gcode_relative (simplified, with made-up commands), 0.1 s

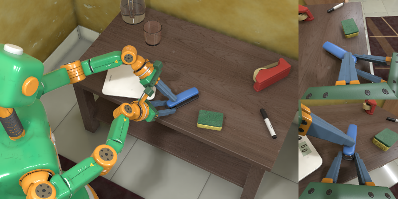R 544 135 413, 79 24 -56, 28 -96 -2, 34. L 563 141 453, 52 -49 -70, -69 -73 0, 0. Camera 213 -711 1683, 17 57 -80, 94 -33 -3

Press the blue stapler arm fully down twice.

T1 G91 G1 X0.3 Y0.0 Z0.1 A0.0 B0.0 C0.0 S24.5
T2 G91 G1 X-0.1 Y0.2 Z0.0
